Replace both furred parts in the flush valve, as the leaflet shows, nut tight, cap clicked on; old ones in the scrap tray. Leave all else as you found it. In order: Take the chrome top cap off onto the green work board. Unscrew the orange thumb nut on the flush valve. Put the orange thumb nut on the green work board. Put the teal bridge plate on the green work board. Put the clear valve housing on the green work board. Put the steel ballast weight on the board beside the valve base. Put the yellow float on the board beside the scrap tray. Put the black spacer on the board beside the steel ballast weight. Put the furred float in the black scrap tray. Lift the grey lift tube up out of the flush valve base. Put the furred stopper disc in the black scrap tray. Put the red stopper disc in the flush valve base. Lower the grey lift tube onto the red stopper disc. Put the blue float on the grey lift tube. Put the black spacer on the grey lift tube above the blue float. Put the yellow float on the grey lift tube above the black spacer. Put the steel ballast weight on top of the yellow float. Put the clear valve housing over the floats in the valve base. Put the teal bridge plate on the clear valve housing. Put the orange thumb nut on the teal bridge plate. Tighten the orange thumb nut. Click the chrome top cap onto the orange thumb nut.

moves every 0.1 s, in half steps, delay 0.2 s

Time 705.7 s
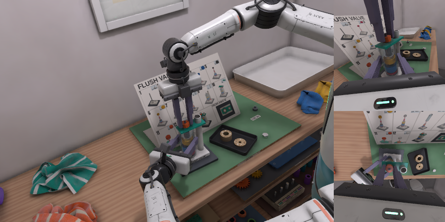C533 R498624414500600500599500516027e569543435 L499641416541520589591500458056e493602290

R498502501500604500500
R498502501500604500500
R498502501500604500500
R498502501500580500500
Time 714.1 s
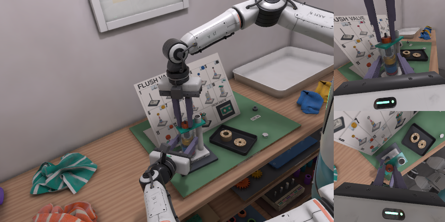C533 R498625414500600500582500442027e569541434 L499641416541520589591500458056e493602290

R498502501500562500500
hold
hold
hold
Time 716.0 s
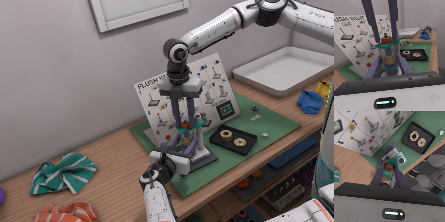C533 R498625414500600500599500483037e569543435 L499641416541520589591500458056e493602290

R499502502500396500500
R499502502500396500500
R498502501500396500500e499508504
R498500501500396500500
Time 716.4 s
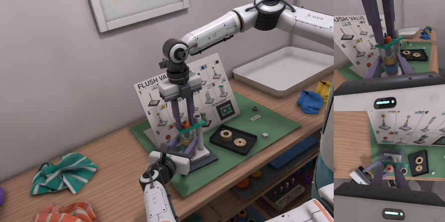C533 R498625414500600500576500566037e569547437 L499641416541520589591500458056e493602290

R498502501500396500500
R498502501500396500500
R498502501500396500500
R500502500500396500500
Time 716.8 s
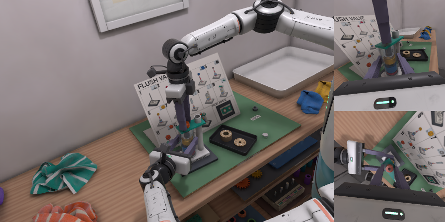C533 R498625414500600500517500599037e569549438 L499641416541520589591500458056e493602290

R499502502498396501500
R499500502500396500500
R499502502500396500500
R498502501500396500500
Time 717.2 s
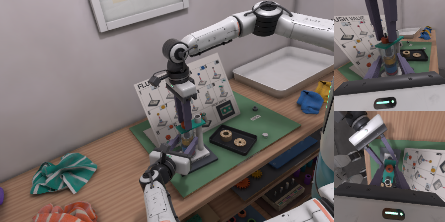C533 R498624414500600500442500581037e569552440 L499641416541520589591500458056e493602290

R498500501500398500500e500502500
R500502500500396500500
R498502501500396500500
R498502501500396500500
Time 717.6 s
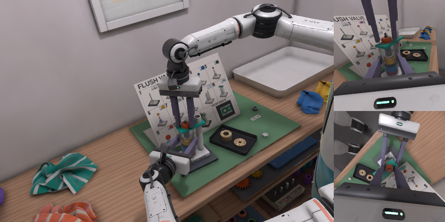C533 R498625414500600500401500516037e569553440 L499641416541520589591500458056e493602290

R498502501500396500500
R498500501500396500500
R499500502500396500500
R501502502500396500500
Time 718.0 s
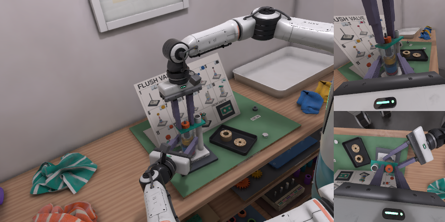C533 R498624414499600500419500441037e568556441 L499641416541520589591500458056e493602290

R501502502502396499500
R498502501502396499500
R498502501500404500500
R499502502500440500500
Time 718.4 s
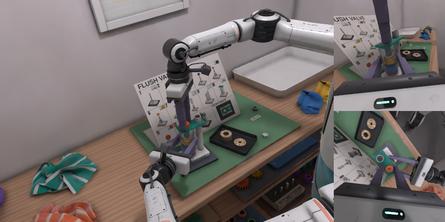C533 R498624414500600500484500401037e568558441 L499641416541520589591500458056e493602290

R499502502500478500500
Re499494498
R498500501500500500485
R498500501
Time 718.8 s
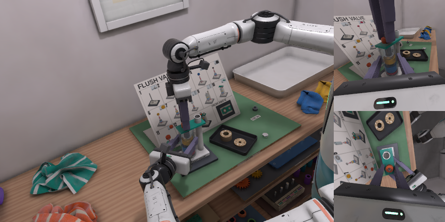C533 R498625414500600500512500401037e568558441 L499641416541520589591500458056e493602290

hold
hold
R498502501499508498500
R498502501499544498500
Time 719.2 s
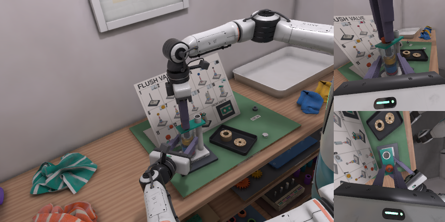C533 R498624414499600500512500401028e568558441 L499641416541520589591500458056e493602290

R498502501500582500494
R498502501500600500500
R498502501500604500500
R498502501500604500500
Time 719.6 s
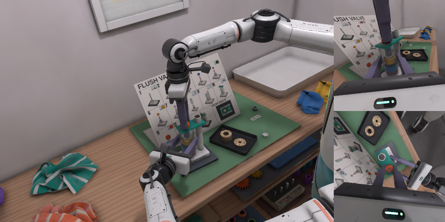C533 R498624414500600500461500408028e568557441 L499641416541520589591500458056e493602290

R498502501500602500500
R498502501500602500500e501486498
R498502501500604500500
R498502501500604500500
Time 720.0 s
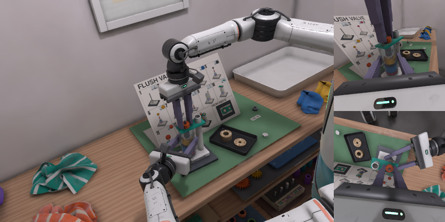C533 R498625414500600500407500462028e568555440 L499641416541520589591500458056e493602290

R498502501500604500500
R498502501500604500500
R498502501500604500500
R498502501500604500500
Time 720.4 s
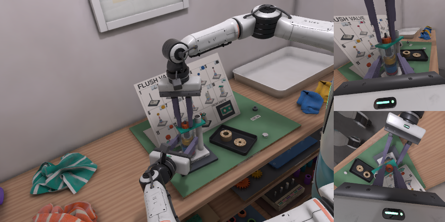C533 R498625414500600500408500539028e568553440 L499641416541520589591500458056e493602290

R498502501500604500500
R499502502500606500500e500484494
R500502500500608500500
R500502500500610500500
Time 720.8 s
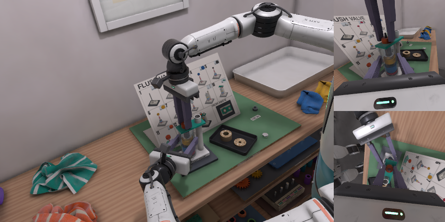C533 R498625414500600500460500591028e568551439 L499642416541520589591500458056e493602290

R500502500498608501500
R500502500498606501500
R500502500499608498504
R498502501499608498500
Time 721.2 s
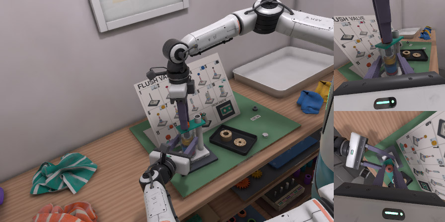C533 R498625414499600500536500593029e569549439 L499642416541520589591500458056e493602290

R496502501500606500500
R498502501500594500500e500484492
R498502501500574500500
R498502501500562500500
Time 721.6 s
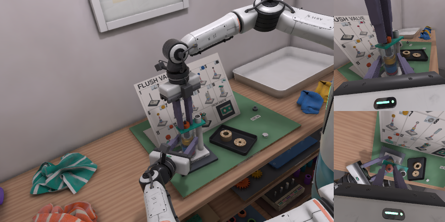C533 R498625414500600500590500545028e569546437 L499642416541520589591500458056e493602290

R498502501500552500500
R498502501498532501500
hold
R499502502500504500504
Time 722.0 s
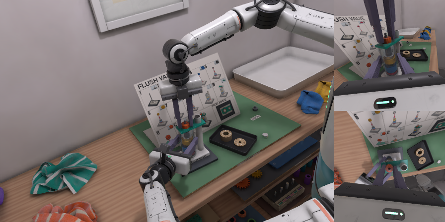C533 R498625414500600500599500512028e569545436 L499642416541520589591500458056e493602290

hold
hold
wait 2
R498502501500540500500
R498502501500580500500
